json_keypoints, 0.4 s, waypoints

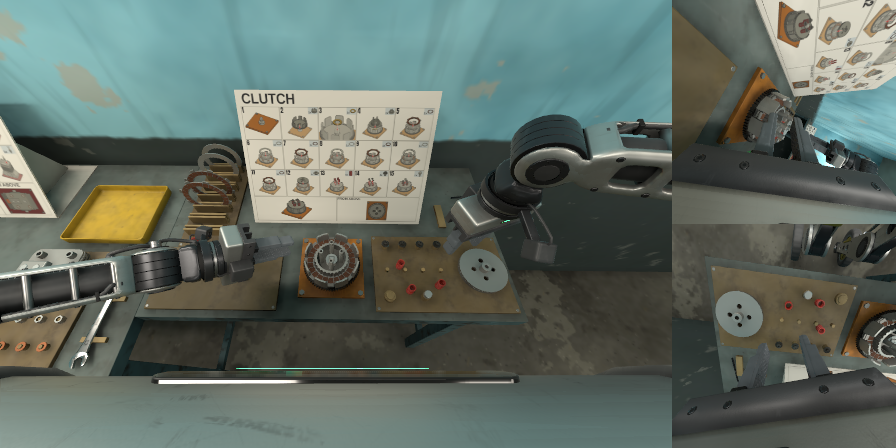R 322 -230 133, 0 0 -100, -33 94 0, 42. L 340 102 85, 41 -81 -43, 27 -34 90, 20. Base. Head 0 57. Camera 110 0 526, 54 0 -84, 0 -100 0
{"right": {"points": [321.2, -230.5, 253.5, 331.8, -259.9, 133.5, 311.2, -200.9, 133.5]}, "left": {"points": [290.4, 199.1, 136.2, 345.1, 95.5, 103.2, 334.2, 109.2, 66.8]}, "base": [0.0, 0.0, 0.000], "head": [-0.002, 1.000]}

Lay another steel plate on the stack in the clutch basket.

{"right": {"points": [321.4, -230.5, 253.4, 331.9, -259.9, 133.4, 311.3, -200.9, 133.5]}, "left": {"points": [361.3, 232.5, 186.9, 425.6, 155.2, 118.3, 401.1, 170.5, 90.1]}, "head": [0.000, 0.998]}
